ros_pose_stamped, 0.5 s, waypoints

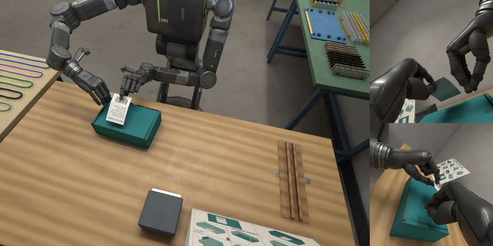R 512 -155 124, 9 37 -92, 22 90 38, 0, tips 13 44 122, 22 51 126, 3 50 126, -12 50 122, -28 53 109. L 514 -76 156, 95 -3 -31, -31 -8 -95, 0, tips 15 -44 123, 16 -55 124, 6 -45 63, -10 -43 56, -22 -41 51. Base. Camera 974 277 762, -56 -11 -82, -26 96 5
right_pose: {position: {x: 0.5119, y: -0.1547, z: 0.1241}, orientation: {x: 0.119, y: 0.973, z: 0.195, w: 0.022}}
right_gripper: {position: 0.0000}
right_thumb: {thumb_x: 0.0134, thumb_y: 0.0445, thumb_z: 0.1216}
right_index: {index_x: 0.0224, index_y: 0.0509, index_z: 0.1258}
right_middle: {middle_x: 0.0034, middle_y: 0.0503, middle_z: 0.1256}
right_ring: {ring_x: -0.0124, ring_y: 0.0504, ring_z: 0.1220}
right_little: {little_x: -0.0276, little_y: 0.0533, little_z: 0.1095}
left_pose: {position: {x: 0.5139, y: -0.0758, z: 0.1557}, orientation: {x: -0.589, y: 0.555, z: -0.439, w: 0.391}}
left_gripper: {position: 0.0000}
left_thumb: {thumb_x: 0.0153, thumb_y: -0.0440, thumb_z: 0.1233}
left_index: {index_x: 0.0163, index_y: -0.0548, index_z: 0.1244}
left_middle: {middle_x: 0.0065, middle_y: -0.0452, middle_z: 0.0631}
left_ring: {ring_x: -0.0099, ring_y: -0.0432, ring_z: 0.0556}
left_little: {little_x: -0.0217, little_y: -0.0415, little_z: 0.0510}
base: {forward: 0.0000, left: 0.0000, turn_left: 0.000}

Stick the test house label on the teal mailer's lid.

right_pose: {position: {x: 0.5788, y: -0.1226, z: 0.1225}, orientation: {x: 0.142, y: 0.989, z: 0.031, w: 0.003}}
right_thumb: {thumb_x: 0.0134, thumb_y: 0.0425, thumb_z: 0.1216}
right_index: {index_x: 0.0221, index_y: 0.0498, index_z: 0.1255}
right_middle: {middle_x: 0.0036, middle_y: 0.0495, middle_z: 0.1249}
right_little: {little_x: -0.0277, little_y: 0.0533, little_z: 0.1095}
left_pose: {position: {x: 0.5125, y: -0.0733, z: 0.1254}, orientation: {x: -0.605, y: 0.568, z: -0.417, w: 0.371}}
left_gripper: {position: 0.0003}
left_thumb: {thumb_x: 0.0161, thumb_y: -0.0520, thumb_z: 0.1204}
left_index: {index_x: 0.0180, index_y: -0.0472, index_z: 0.1214}
left_middle: {middle_x: 0.0065, middle_y: -0.0452, middle_z: 0.0630}
left_ring: {ring_x: -0.0101, ring_y: -0.0435, ring_z: 0.0553}
left_little: {little_x: -0.0210, little_y: -0.0405, little_z: 0.0520}
base: {forward: 0.0003, left: 0.0003, turn_left: 0.000}
